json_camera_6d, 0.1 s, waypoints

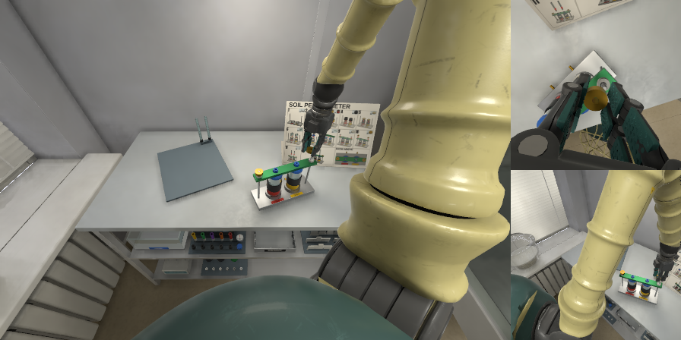R 210 -84 762, -2 70 71, 78 45 -43, 27. Head -39 45. Camera 705, 0 -70 -71
{"arm": {"position": [0.210, -0.084, 0.762], "rotation": [0.626, -0.548, 0.556, 0.780, 0.454, -0.431], "gripper": 0.027}, "head": [-0.677, 0.792]}

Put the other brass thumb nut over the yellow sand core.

{"arm": {"position": [0.220, -0.080, 0.764], "rotation": [0.625, -0.552, 0.553, 0.781, 0.449, -0.434], "gripper": 0.000}, "head": [-0.675, 0.791]}
